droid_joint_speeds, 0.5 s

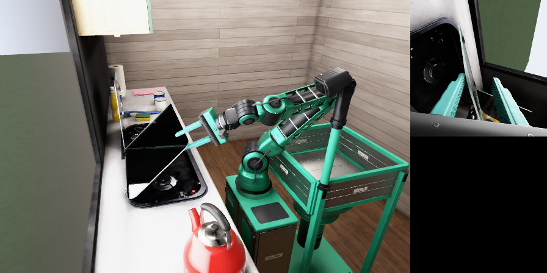R joints -153 42 -130 132 20 38 -50, 619 35 255, 73 -44 -52, 45 -27 85, 51. Camera 792 966 762, -24 -86 -46, -96 27 0

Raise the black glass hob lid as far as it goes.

[0.33, -0.21, -0.33, -0.34, -0.67, -0.27, -0.44, 0.61]
